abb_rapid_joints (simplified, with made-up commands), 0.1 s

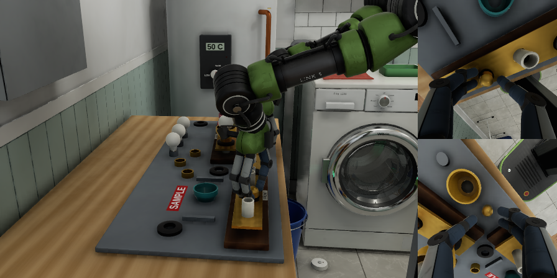R joints -23 -12 80 -43 -56 -97, 381 -161 63, 0 0 -100, -79 62 0, 36, tips 0 -27 145, 12 26 147, -12 26 146. L joints 0 -1 73 33 -94 54, 387 163 77, 0 1 -100, -53 -85 -1, 33, tips 0 26 146, 12 -24 147, -12 -25 147. Torso joints 840. Base. Camera 373 971 470, 12 -94 -33, -99 -13 -1
T_ROB_R: MoveAbsJ [-23.1,-11.7,80.3,-43.4,-55.5,-97.5], v10, fine, tool0;
T_ROB_R: g_MoveTo 35.8;
T_ROB_R: Set_thumb [0.0,-26.9,145.4];
T_ROB_R: Set_index [11.5,25.8,146.7];
T_ROB_R: Set_middle [-11.5,26.1,146.5];
T_ROB_L: MoveAbsJ [0.1,-1.2,72.5,32.8,-94.3,53.7], v10, fine, tool0;
T_ROB_L: g_MoveTo 33.3;
T_ROB_L: Set_thumb [0.0,25.9,145.7];
T_ROB_L: Set_index [11.5,-24.4,146.5];
T_ROB_L: Set_middle [-11.5,-24.6,146.6];
Set_torso [840.2];
Set_base [0.0,0.0,0.0];

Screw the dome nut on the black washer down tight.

T_ROB_R: g_MoveTo 35.9;
T_ROB_R: Set_thumb [0.0,-27.0,145.3];
T_ROB_R: Set_index [11.5,25.9,146.6];
T_ROB_R: Set_middle [-11.5,26.2,146.4];
T_ROB_L: MoveAbsJ [2.3,-6.7,78.3,40.9,-77.9,75.7], v400, fine, tool0;
T_ROB_L: g_MoveTo 33.6;
T_ROB_L: Set_thumb [0.0,25.8,145.7];
T_ROB_L: Set_index [11.5,-24.8,146.5];
T_ROB_L: Set_middle [-11.5,-24.7,146.5];
Set_base [-0.1,-0.1,0.0];
